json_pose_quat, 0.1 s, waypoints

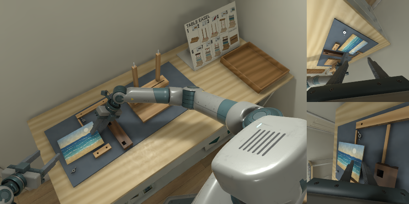R 707 -22 37, 20 62 -76, -23 -72 -66, 32. L 693 212 197, 38 -68 -62, 87 50 -1, 77. Base. Camera 144 192 1061, 36 -44 -82, -78 -63 -1
{"right": {"position": [0.707, -0.022, 0.037], "rotation": [0.345, -0.925, 0.146, -0.055], "gripper": 0.032}, "left": {"position": [0.693, 0.212, 0.197], "rotation": [0.375, 0.450, 0.779, -0.222], "gripper": 0.077}, "base": [0.000, 0.000, 0.000]}

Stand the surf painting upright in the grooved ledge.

{"right": {"position": [0.707, -0.019, 0.038], "rotation": [0.346, -0.925, 0.146, -0.056]}, "base": [0.000, 0.000, 0.001]}
